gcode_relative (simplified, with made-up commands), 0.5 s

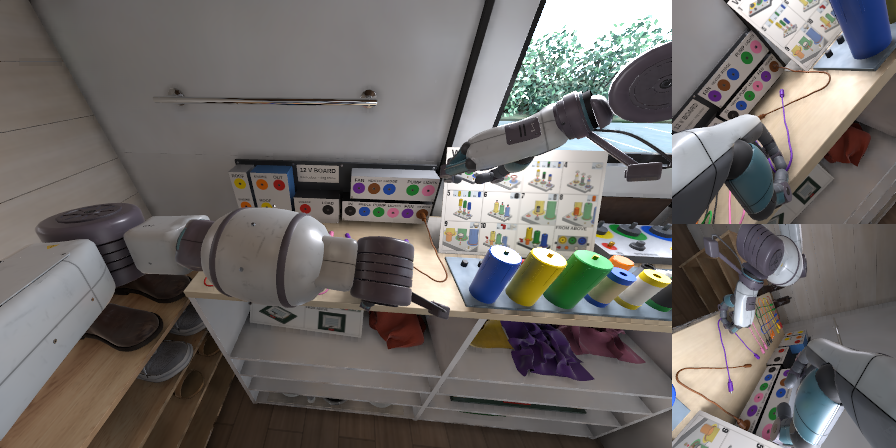R 708 -279 253, 64 -6 -77, 8 100 -1, 14, tips 24 34 133, 26 82 135, 9 54 93. L 597 -74 2, 7 19 -98, -96 28 -1, 0, tips 24 -50 134, 28 -67 136, 9 -56 78. Base. Head 0 35. Camera 263 0 454, 81 0 -58, 0 -100 0

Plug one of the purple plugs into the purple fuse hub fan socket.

T1 G91 G1 X0.0 Y0.0 Z0.0 A0.0 B0.0 C0.0 S13.8
T2 G91 G1 X-1.4 Y0.2 Z8.0 A0.0 B0.0 C0.0 S0.3
T2 M100 (thumb) -0.6 13.1 1.0
T2 M100 (index) -1.9 -13.0 1.0
T2 M100 (middle) 0.0 0.1 7.0
